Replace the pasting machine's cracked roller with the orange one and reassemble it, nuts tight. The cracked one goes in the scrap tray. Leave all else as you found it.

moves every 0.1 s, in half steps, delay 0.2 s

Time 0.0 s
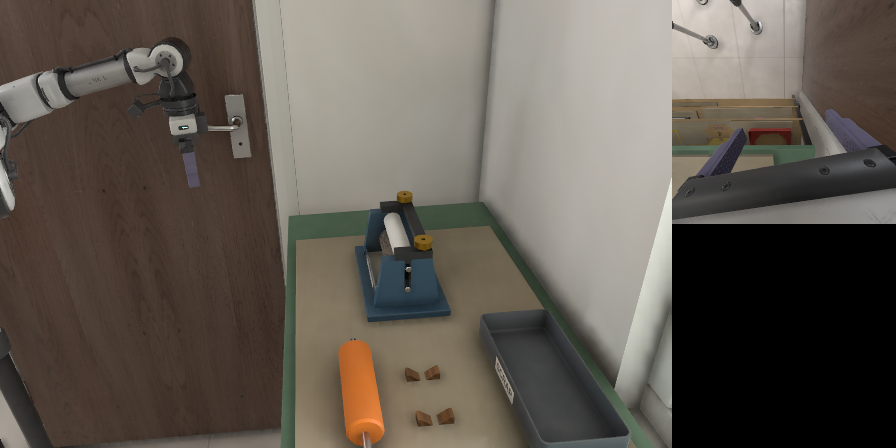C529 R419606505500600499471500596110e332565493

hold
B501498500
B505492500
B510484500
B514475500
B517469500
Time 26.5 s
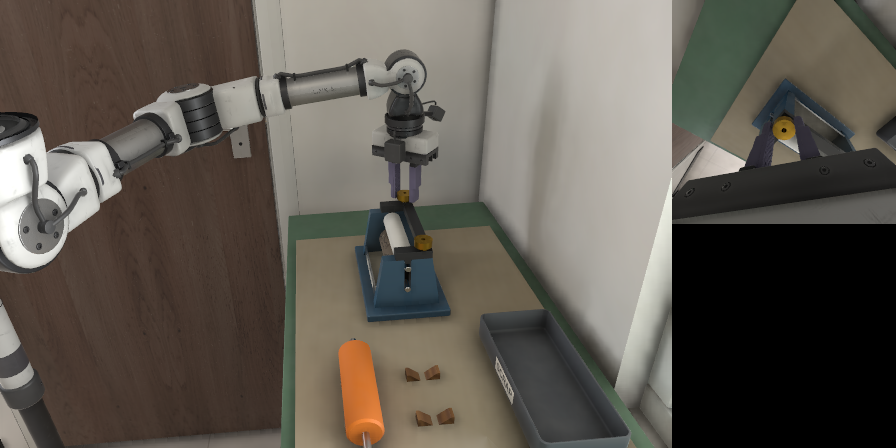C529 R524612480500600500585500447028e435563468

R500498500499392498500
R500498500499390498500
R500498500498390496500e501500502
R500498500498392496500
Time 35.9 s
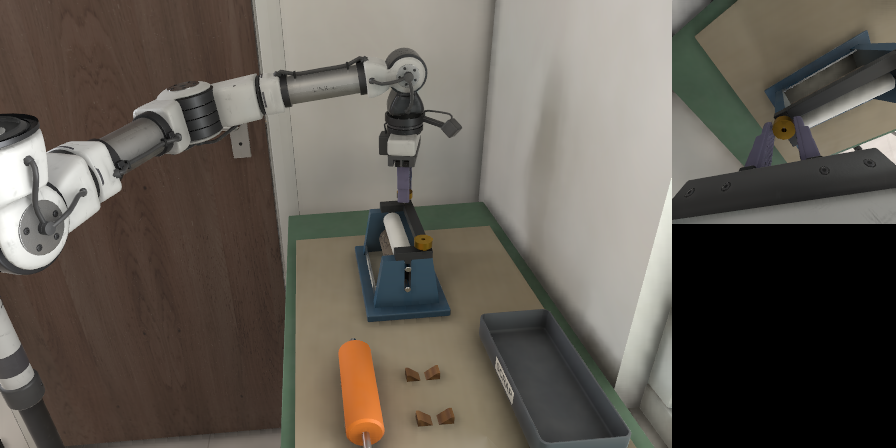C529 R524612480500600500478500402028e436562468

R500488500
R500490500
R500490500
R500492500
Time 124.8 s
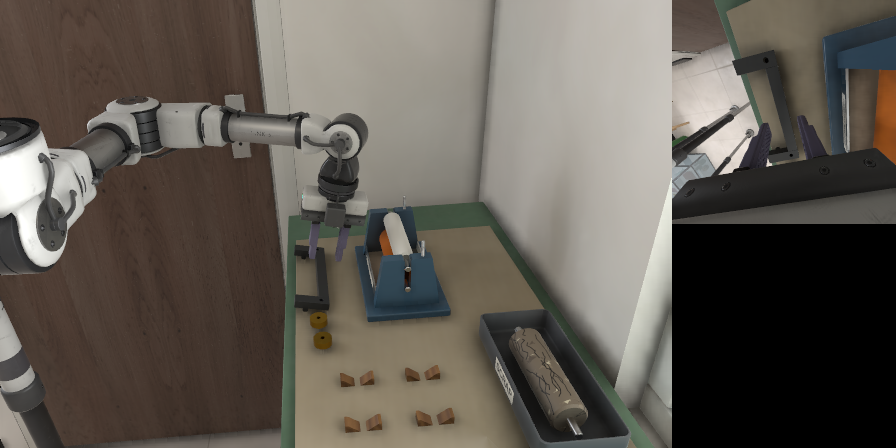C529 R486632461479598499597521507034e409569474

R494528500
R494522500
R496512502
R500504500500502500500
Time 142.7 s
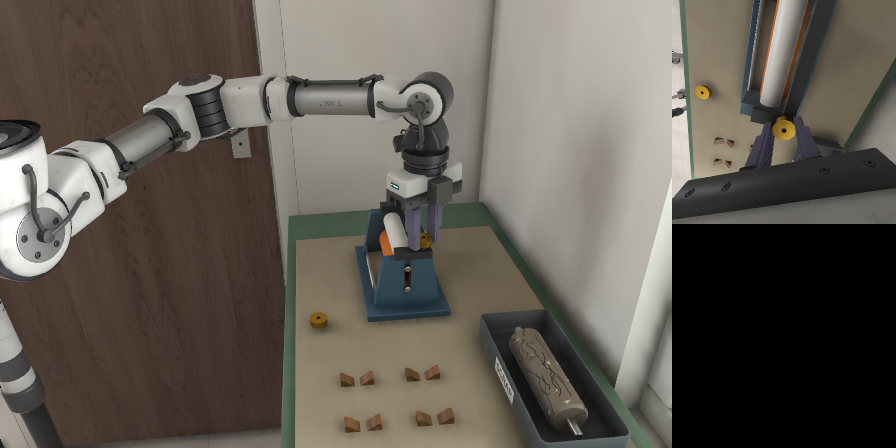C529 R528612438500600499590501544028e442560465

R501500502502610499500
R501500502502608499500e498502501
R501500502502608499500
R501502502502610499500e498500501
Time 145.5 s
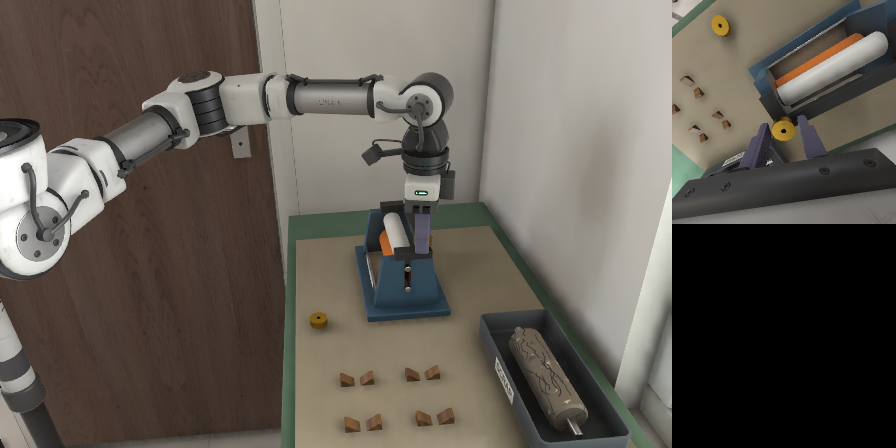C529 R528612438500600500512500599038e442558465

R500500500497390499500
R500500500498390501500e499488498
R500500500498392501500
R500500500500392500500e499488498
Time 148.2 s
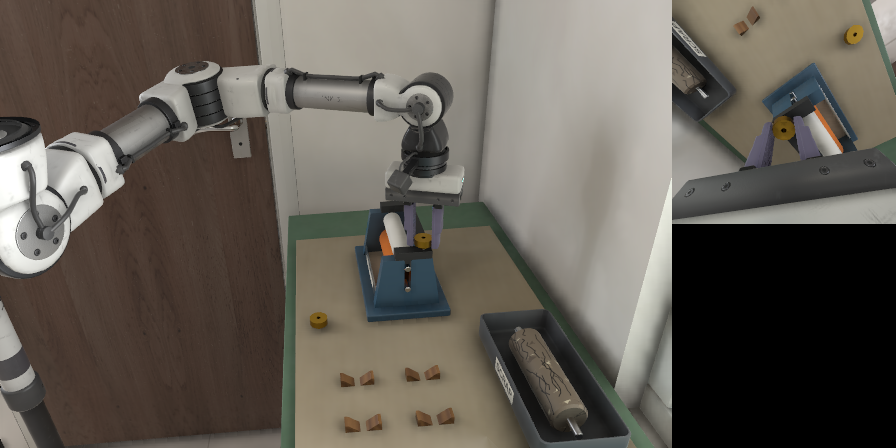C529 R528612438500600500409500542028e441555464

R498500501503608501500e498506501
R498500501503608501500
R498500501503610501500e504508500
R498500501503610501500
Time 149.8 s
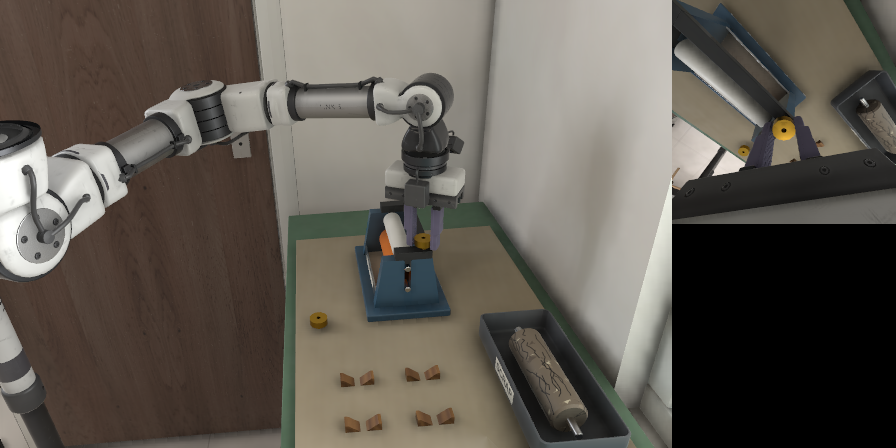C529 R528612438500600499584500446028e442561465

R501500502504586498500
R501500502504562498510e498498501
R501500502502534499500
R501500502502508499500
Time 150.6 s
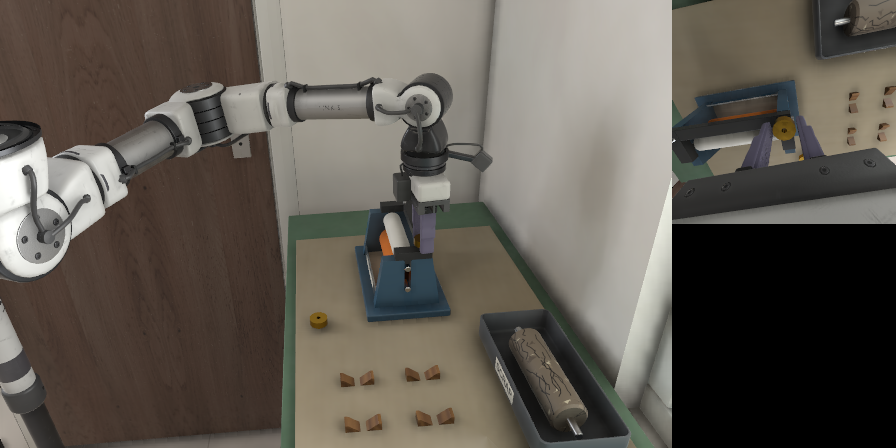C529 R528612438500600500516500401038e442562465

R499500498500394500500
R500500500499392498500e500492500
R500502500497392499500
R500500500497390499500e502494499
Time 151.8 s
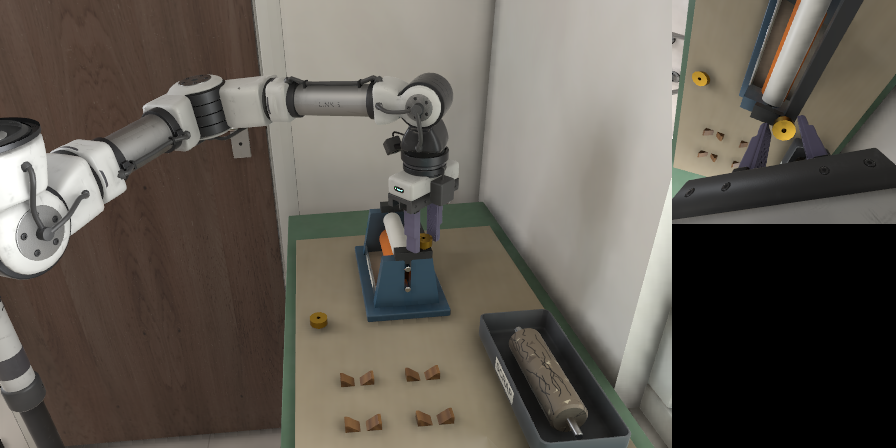C529 R528612438500600500567500575038e441559465

R500500500500390500500
R500500500497390499500e498492501
R500500500497390499500
R500500500499392498500e497486499
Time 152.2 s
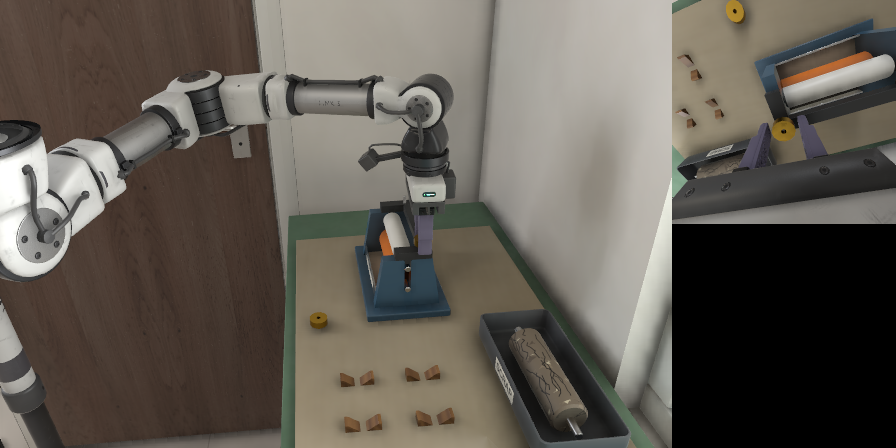C529 R528613438500600500491500600038e441558465

R500500500500392500500
R500498500498390501500
R500500500497390499500e497486499
R500502500499392498500
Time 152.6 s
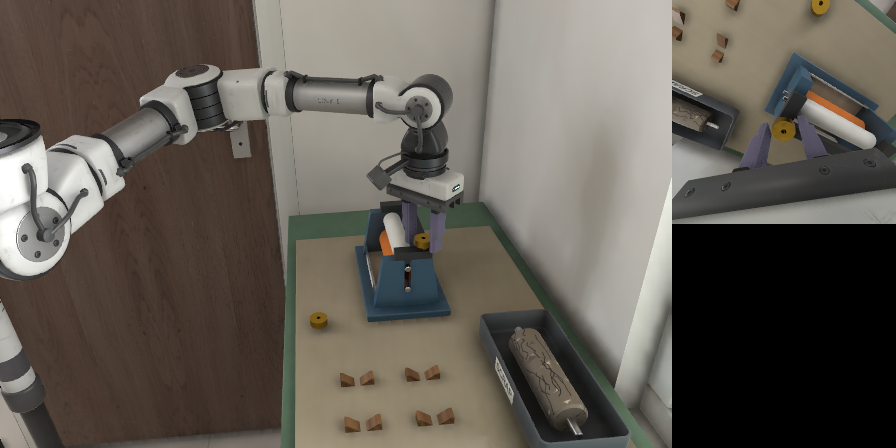C529 R528613438500600500422500562038e441555464

R500500500499392498500
R500500500497394499500e497486499
R501500502498414501500
R500498500500438500480
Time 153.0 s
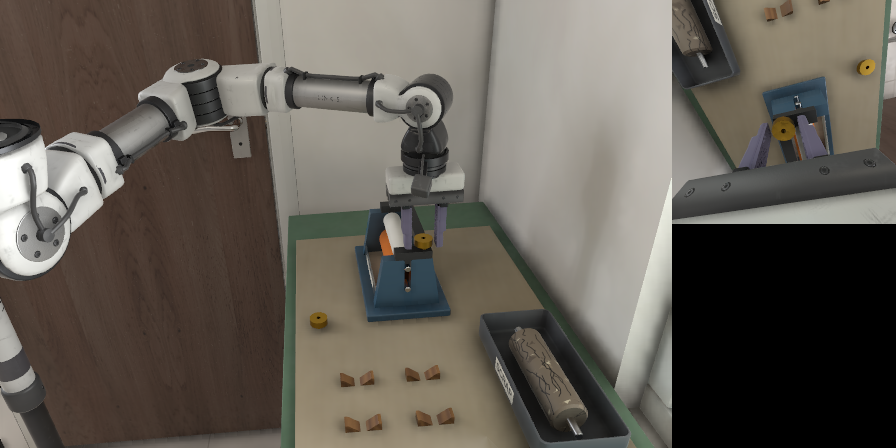C529 R528613438500600500401500485038e441553464

R500500500500466500500
hold
hold
R500500500
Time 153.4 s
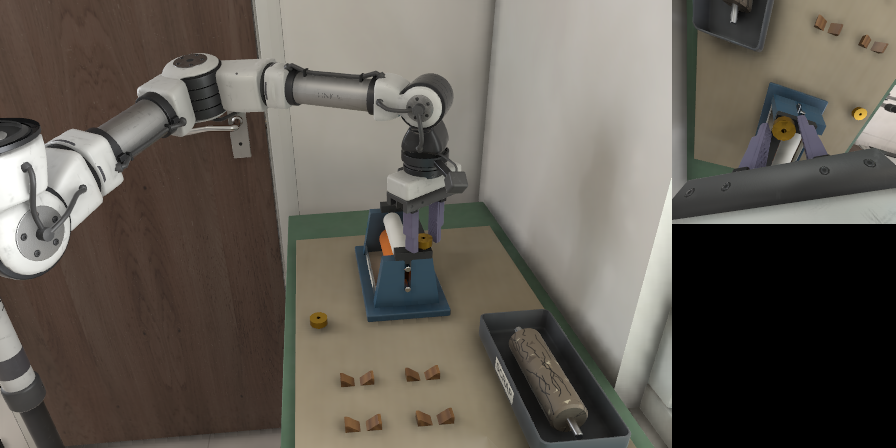C529 R528612438500600500419500441038e441551464

hold
hold
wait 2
R500500500500514500500
R500500500500534500500
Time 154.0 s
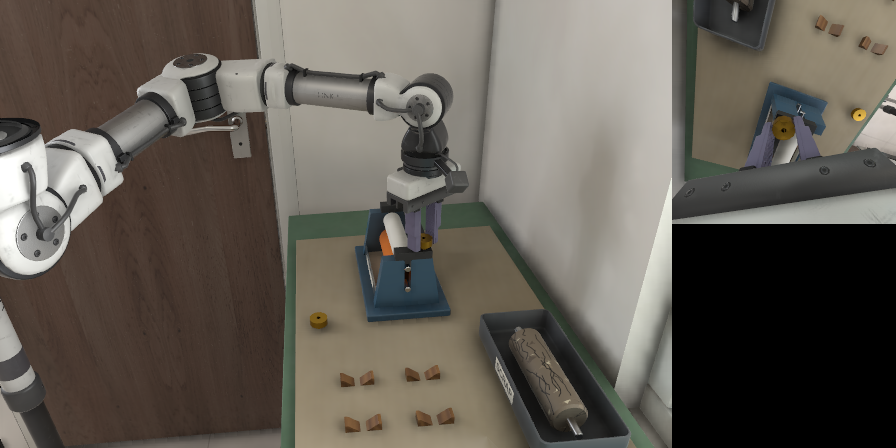C529 R528612438500600500420500441028e441551464

R500500500500566500500e503508501
R500500500502594499500
R500500500502606499500e501510502
R500500500503608501500
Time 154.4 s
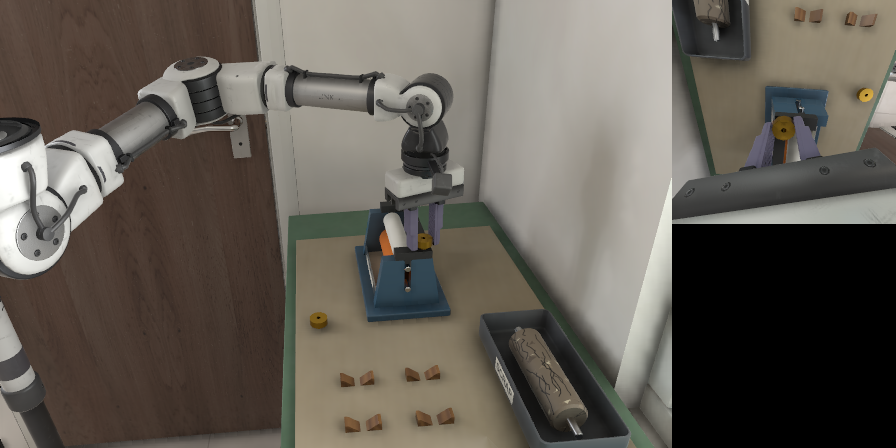C529 R528613438500600500404500473028e441552464

R500500500502608499500e503510501
R499500498502610499500
R497500499503610501500e500504500
R497500499503610501500
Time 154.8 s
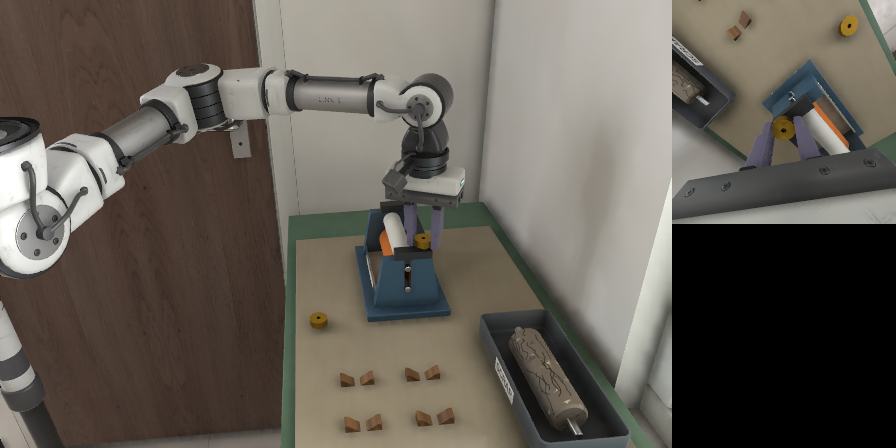C529 R528613438500600500414500551028e441555464

R498500501503610501500e503510501
R498500501503610501500
R498500501503608501500e502502499
R498500501503608501500
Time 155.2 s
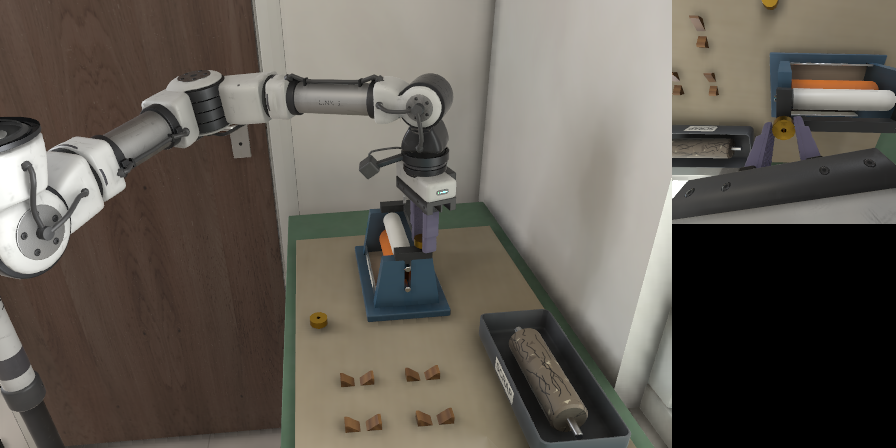C529 R528613438501600499479501598028e441557465

R498500501504610500500e502504499
R498500501504610500500
R498500501504610500500e500502500
R499500503504610500500
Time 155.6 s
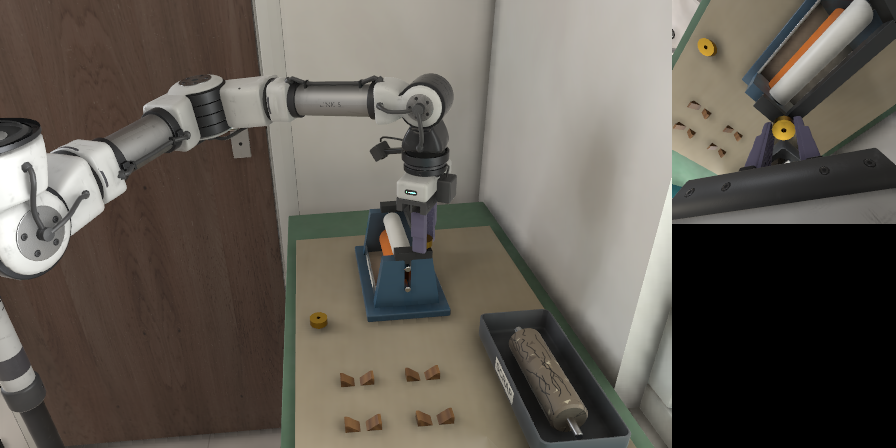C529 R528613438500600499556501583028e441559465

R499500503504608498500e496500502
R499500503504608498500
R499500503504610498500e496502502
R499500503502610499500
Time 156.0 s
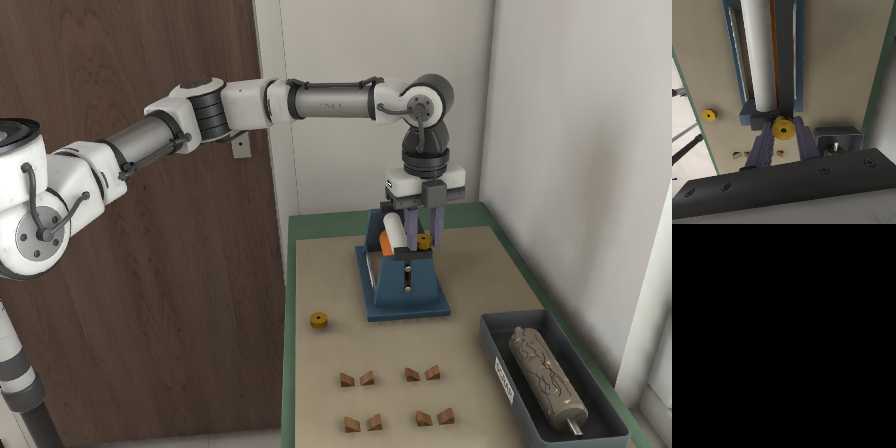C529 R528613438500600499599501516028e442560465

R501500502502610499500e496502502
R501500502502608499500
R501500502502608499500e498502501
R501500502502606499500
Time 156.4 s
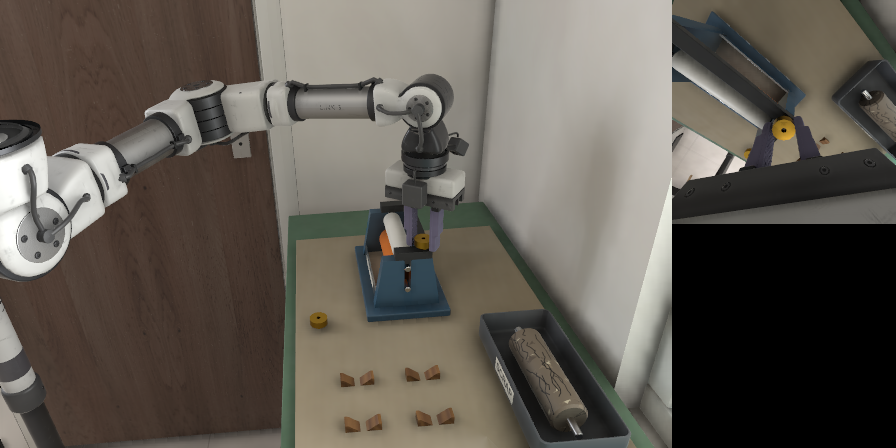C529 R527613438500600499579500438028e442561465

R501500502502586499500
R501500502502562499510e498498501
R501500502502534499500
R503500501502508499500
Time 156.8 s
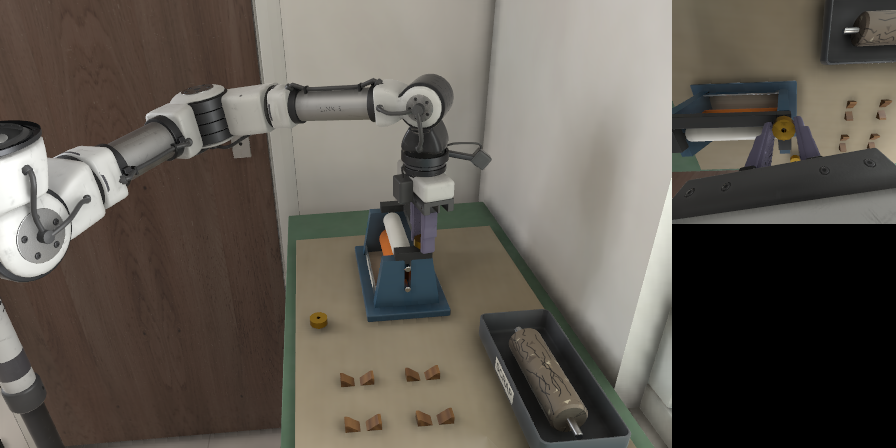C529 R527613438499600499521499402028e442563465

R503500501502486499500
R500500500502466499500
R499500498502434499500
R500500500499406498500e498492501
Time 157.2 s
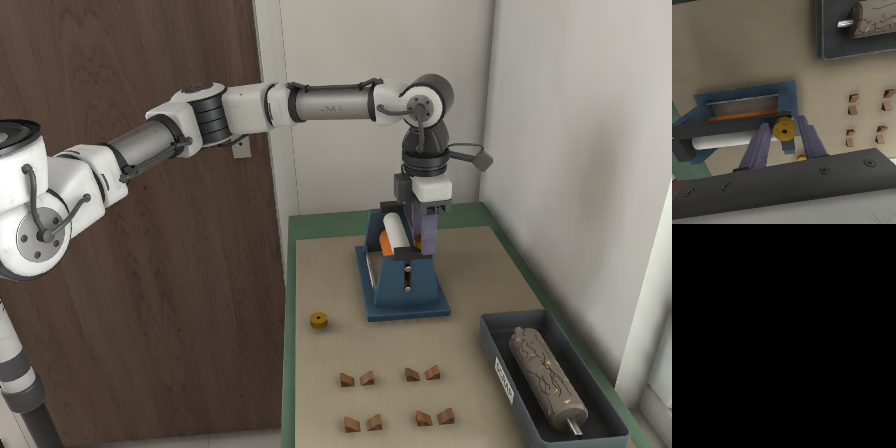C529 R528613438500600500519500402038e442562465

R500500500497394499500
R498500501498392501500
R500502500500392500500e502498499
R500500500500390500500e502492499
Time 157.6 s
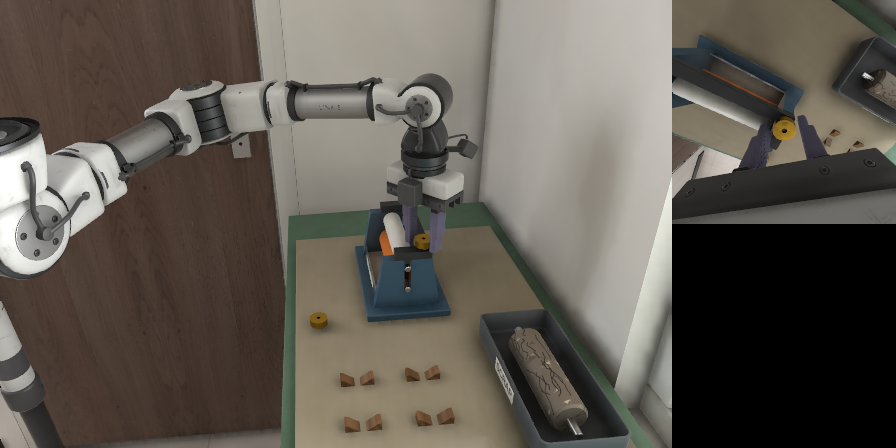C529 R527613438500600500577500437038e442562465

R500500500499390498500e500492500
R500502500497392499500
R500500500497392499500e496490500
R500500500500390500500
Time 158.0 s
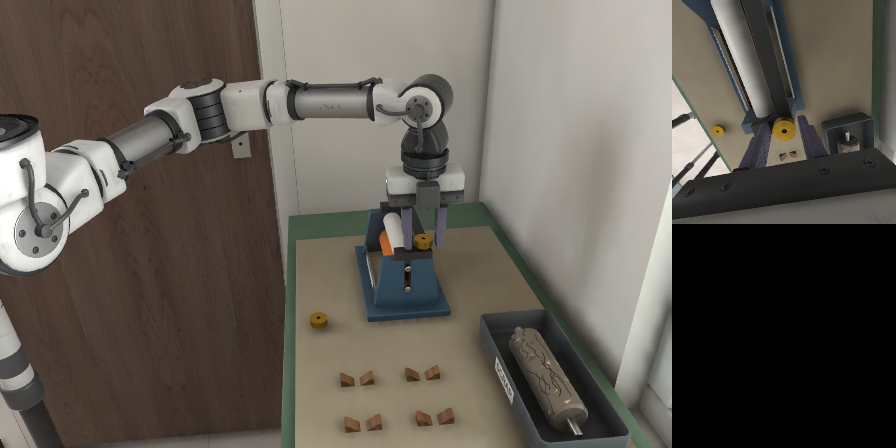C529 R528613438500600500599500513038e442561465

R500498500500390500500
R500498500497392499500e500490500
R500500500497392499500
R500500500500390500500
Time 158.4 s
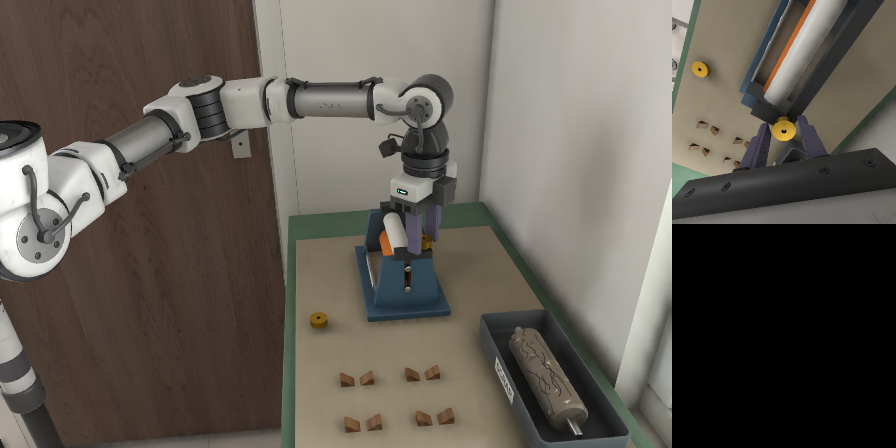C529 R528613438500600500559500581038e442560465

R500502500500390500500e499490498
R500500500497390499500
R500498500497392499500
R500500500498392501500e502492499
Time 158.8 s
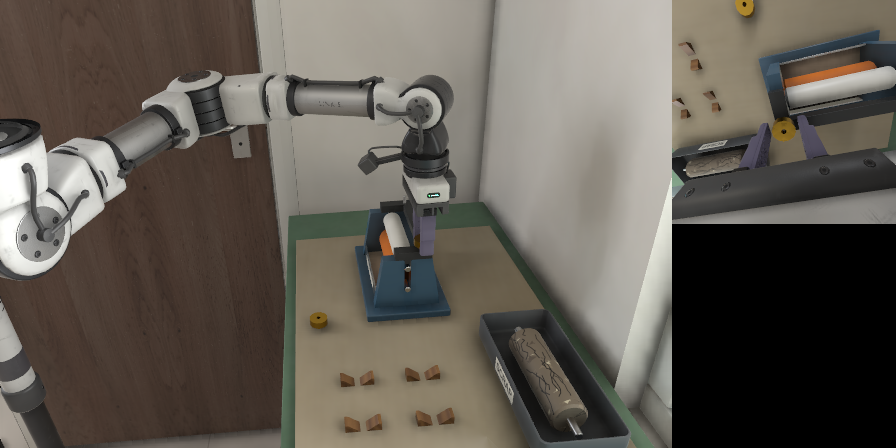C529 R528613438500600501481500598038e441558465

R500502500500390500500
R500500500499390498500e497484499
R500500500497392499500
R501498502497392499500e499488498
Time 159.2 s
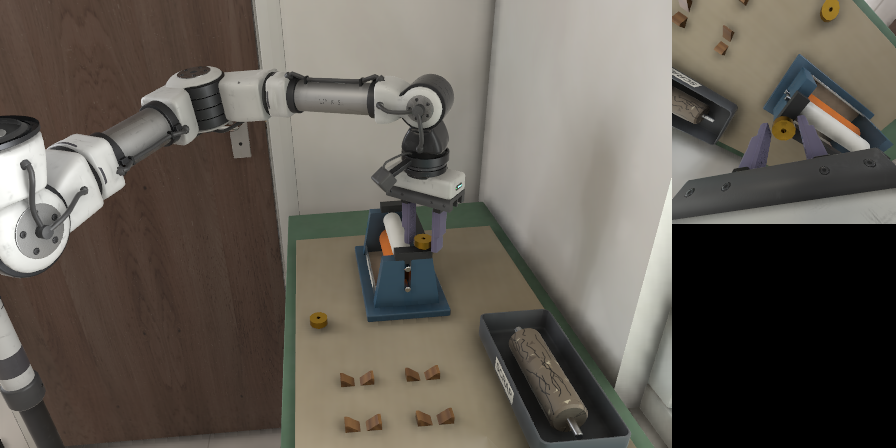C529 R528613438500600500415500553038e441556464

R500500500500390500500
R498500501500394500500e499486498
R500500500499414498500
R500500500499438498480
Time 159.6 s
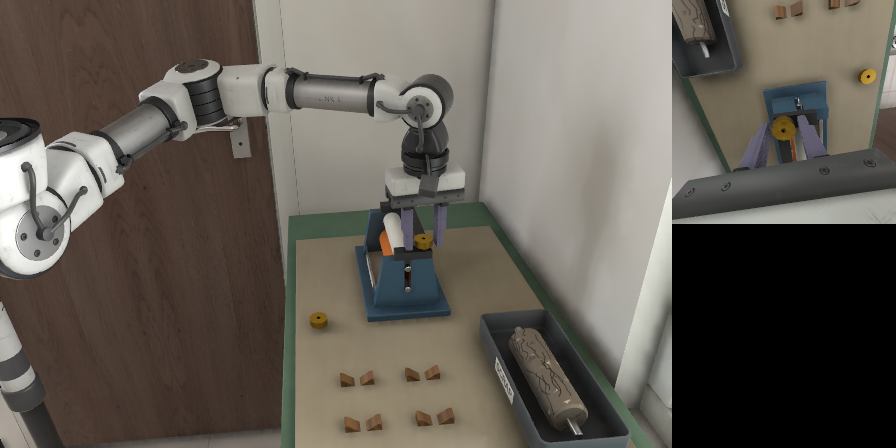C529 R528613438500600500403500475038e441553464

R500500500498466501500
R500500500
hold
hold
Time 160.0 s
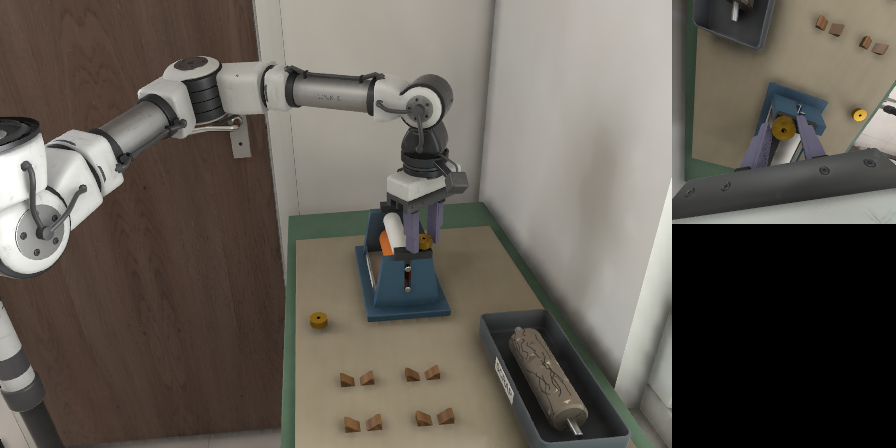C529 R528613438500600500420500440029e441552464

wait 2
R500500500502514499500
R500500500502534499500e500500500
R500500500502566499500
R500500500502594499500e496504502
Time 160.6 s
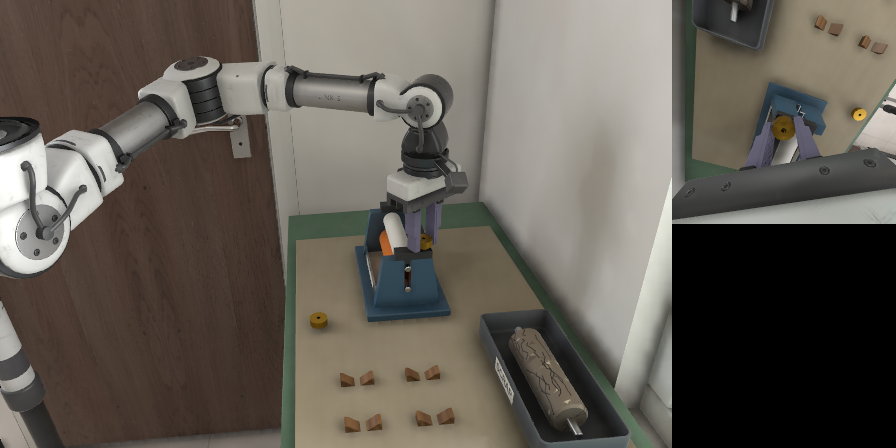C529 R527613438500600500418500443028e441552464

R500500500502606499500
R500500500502608499500
R499500498502610499500e501510502
R499500498502610499500
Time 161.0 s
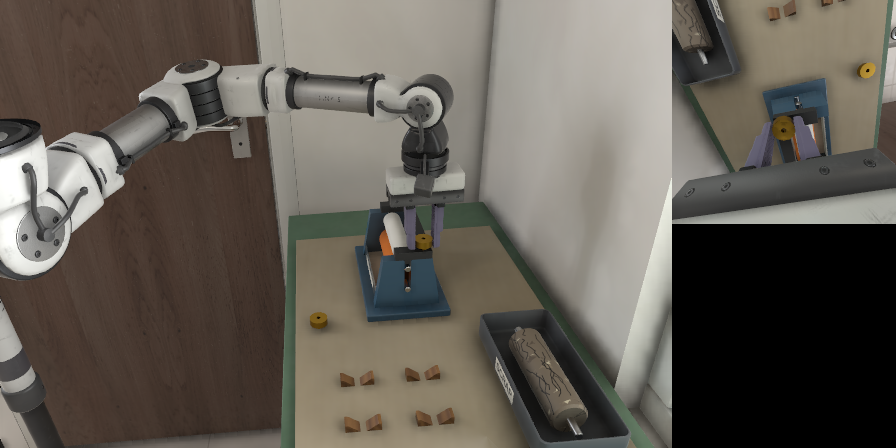C529 R528613438500600500400500502028e441554464

R499500498502610499500e503508501
R497500499502610499500
R497500499503610501500e498504501
R498500501503610501500
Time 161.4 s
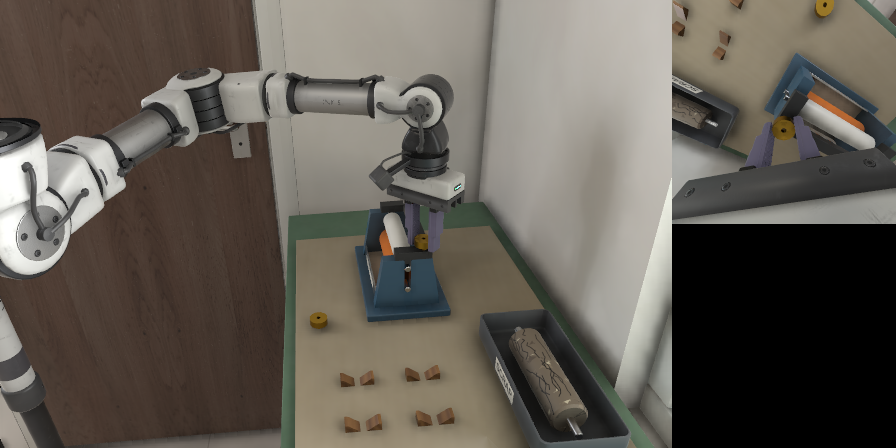C529 R528613438500600499433500574028e441557465

R498500501503610501500e498504501
R498500501503608501500
R498500501504608500500e498502501
R498500501504610500500
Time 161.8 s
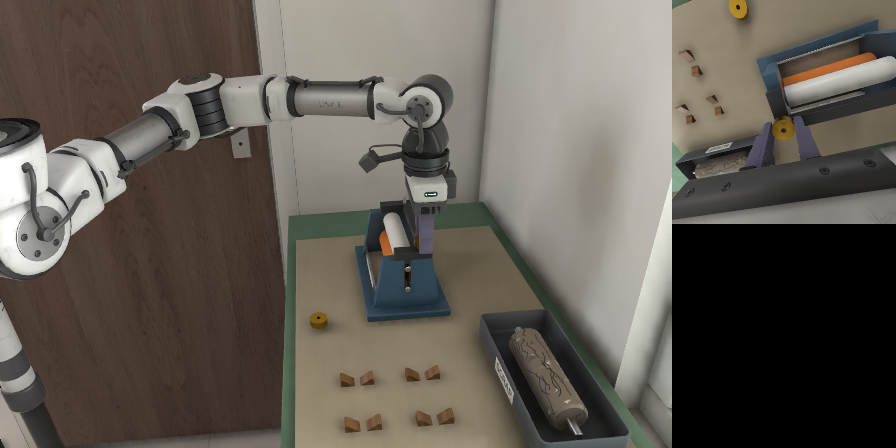C529 R528613438500600499509501600028e441558465

R498500501504610500500e498502501
R499500503504610498500
R499500503504610498500e496502502
R499500503504608498500
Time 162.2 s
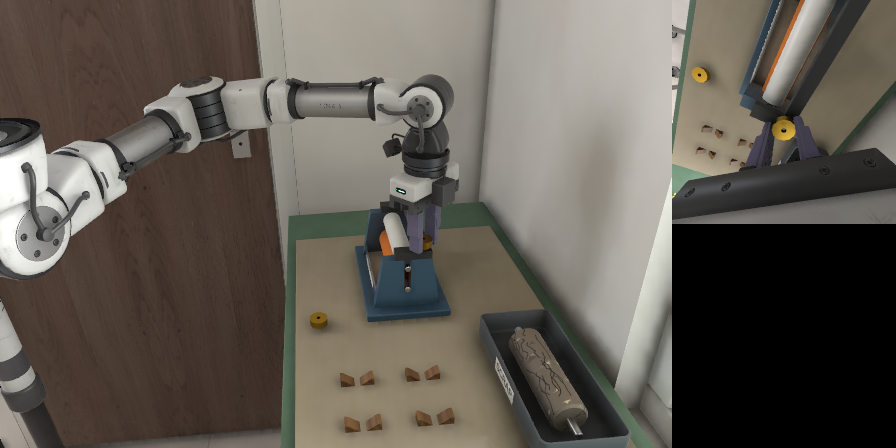C529 R528613438500600499579501562028e442560465

R499500503504608498500
R499500503504610498500e496502502
R501500502502610499500
R501500502502608499500e498500501
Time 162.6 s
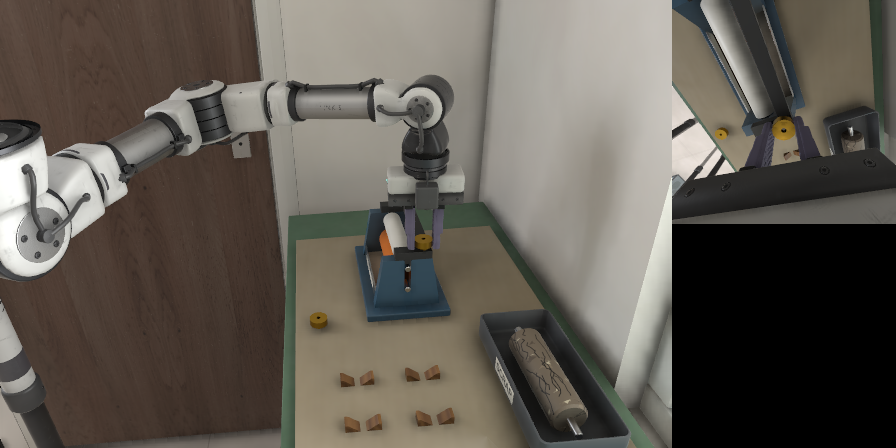C529 R528613438500600499599500485028e442562465

R501500502502608499500
R501500502502606499500e498500501
R501500502502586499500
R501500502502562499510
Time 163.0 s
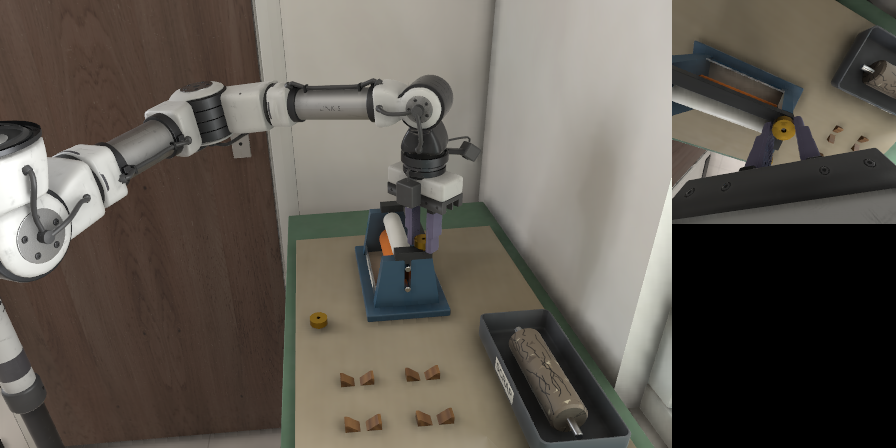C529 R527613438500600499557499418028e442562465

R501500502502534499500
R503500501502508499500
R503500501502486499500
R503500501502466499500
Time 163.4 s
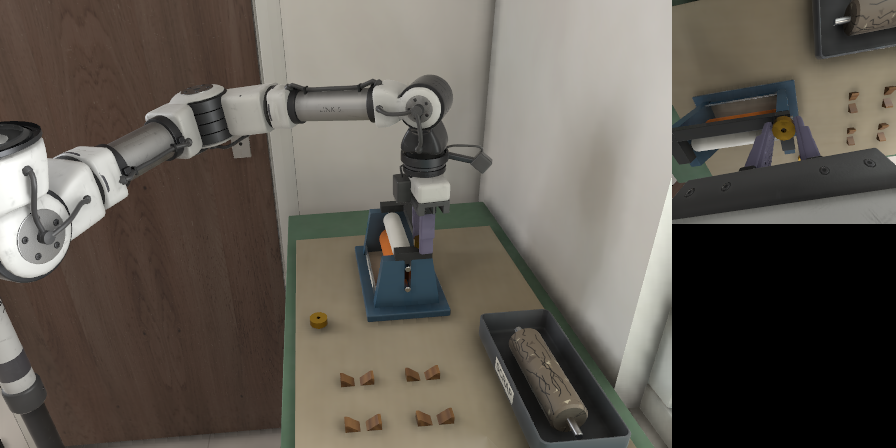C529 R527613438500600499512499401028e442563465

R500500500502434499500e500492500
R499500498500406500500
R500500500499394498500e498492501
R500502500497392499500
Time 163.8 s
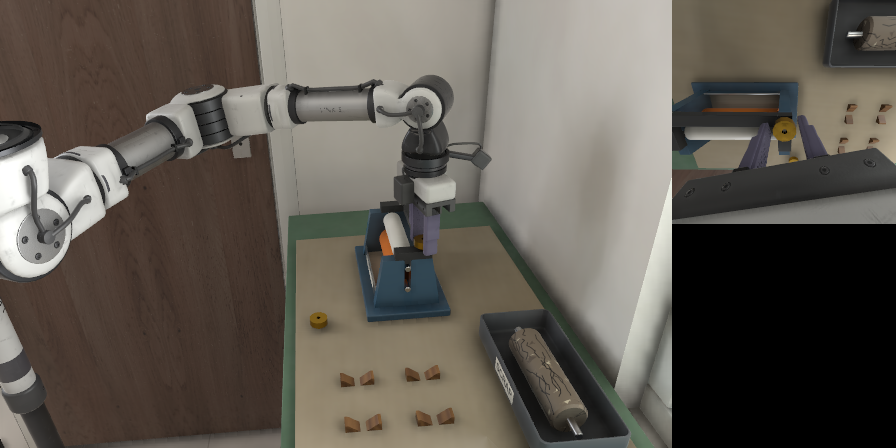C529 R528613438500600500538500407038e442563465

R498500501498392501500e500496500
R500502500498390501500e502494499
R500500500500390500500
R500500500499392498500e500494500
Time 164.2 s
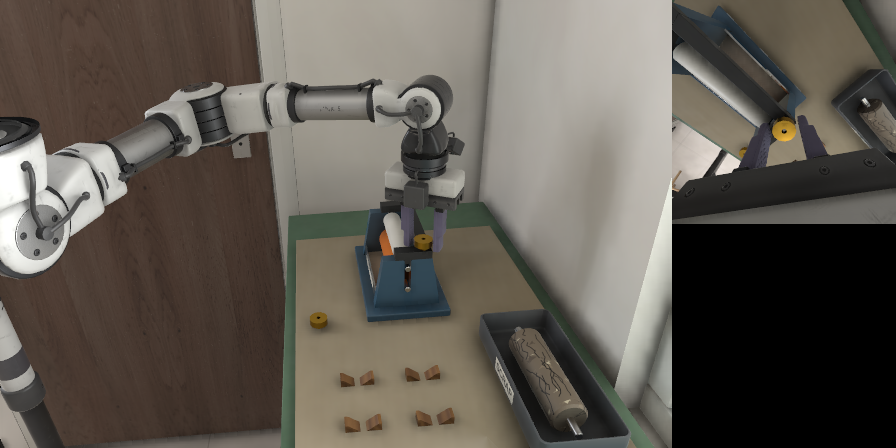C529 R527613438500600500593500463038e442562465

R500500500499392498500
R500500500498390501500e497488499
R500500500498390501500
R500498500500390500500
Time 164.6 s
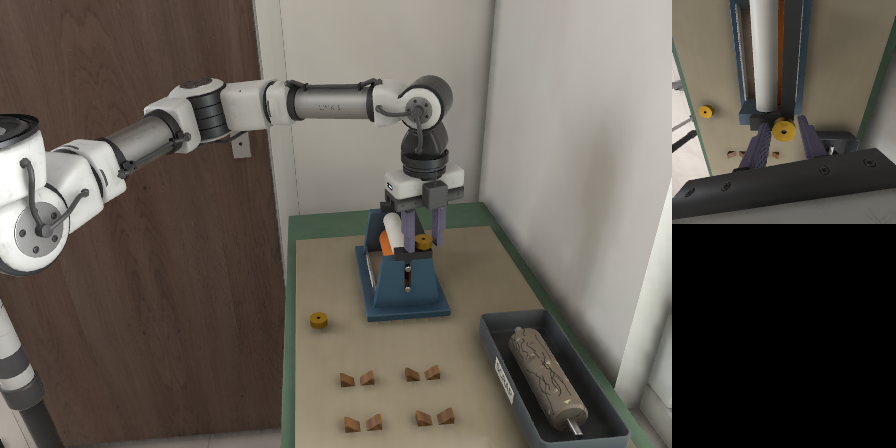C529 R528613438500600500591500542038e442561465

R500498500499392498500e500494500
R500500500499392498500
R500500500497390499500e500492500
R500502500497390499500
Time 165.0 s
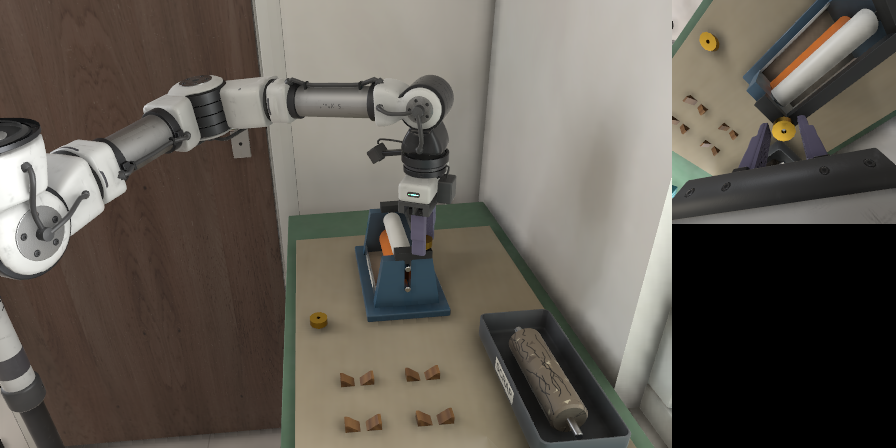C529 R528613438500600500531500595038e441559465

R500500500498392501500e499488498
R500500500498392501500
R500498500500390500500e499488498
R500500500499390498500
